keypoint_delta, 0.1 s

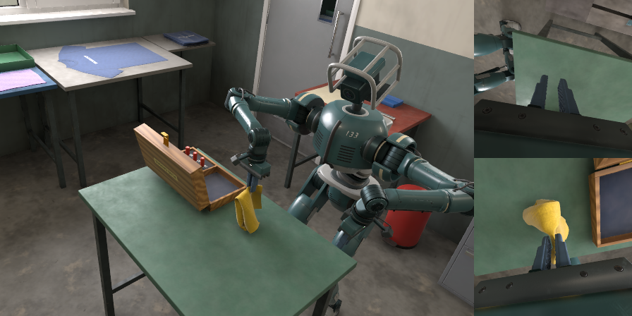R 134 835 1141, -2 100 -2, -66 0 75, 9. L 417 837 892, -14 98 15, -74 0 -67, 20. Base. Camera 988, 5 53 85, 100 -10 0

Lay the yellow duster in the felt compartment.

R476509534500499506506499500 L500500500 B500500500
